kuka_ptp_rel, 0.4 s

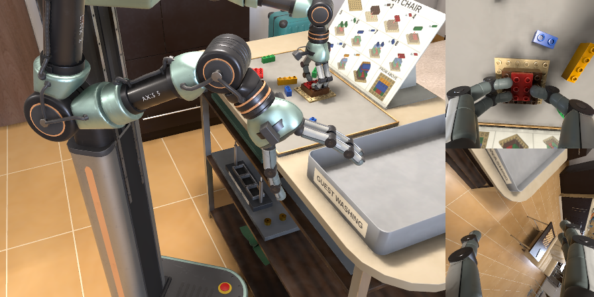R joints -23 1 139 0 -76 -4, 418 -241 243, 63 -1 -77, 77 9 63, 126, tips 0 -75 146, 12 74 147, -12 74 147. L joints -9 35 88 36 -79 -53, 364 449 40, 0 0 -100, -62 78 0, 25, tips 0 24 129, 12 -18 130, -12 -18 130. Torso joints 933. Base. Camera 433 -827 712, -23 78 -59, 97 26 -3

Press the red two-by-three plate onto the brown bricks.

R: PTP_REL {A1 0.19, A2 -0.52, A3 -0.07, A4 -0.28, A5 -0.15, A6 -0.42}
L: PTP_REL {A1 0.89, A2 -1.08, A3 -2.25, A4 -0.81, A5 0.96, A6 -1.25}
L: GRIP(10.4)
L: SET_index({index_x 0.0, index_y -1.2, index_z 0.6})
L: SET_middle({middle_x 0.0, middle_y -1.2, middle_z 0.7})
